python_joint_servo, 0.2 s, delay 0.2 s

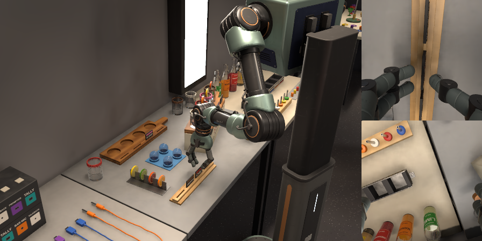R joints 23 16 93 16 -115 -89, 517 -327 244, 0 0 -100, 0 100 0, 126, tips 0 -75 146, 12 74 147, -12 74 147. L joints -44 14 123 7 -75 29, 191 286 72, 7 3 -100, -93 -35 -7, 18, tips 0 18 145, 12 -17 147, -12 -17 147. Torso joints 943. Base. Camera -772 1127 970, 69 -54 -48, -61 -79 0
right.servo_j([0.400, 0.272, 1.615, 0.279, -2.011, -1.557])
right.gripper.move(0.126)
right.move_thumb(0.000, -0.075, 0.146)
right.move_index(0.012, 0.074, 0.147)
right.move_middle(-0.012, 0.074, 0.147)
left.servo_j([-0.775, 0.237, 2.153, 0.128, -1.303, 0.499])
left.gripper.move(0.018)
left.move_thumb(0.000, 0.018, 0.145)
left.move_index(0.012, -0.017, 0.147)
left.move_middle(-0.012, -0.017, 0.147)
torso.move(0.943)
base.move(0.000, 0.000, 0.000)

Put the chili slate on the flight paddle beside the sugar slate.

left.servo_j([-0.740, 0.198, 2.035, 0.109, -1.223, 0.461])
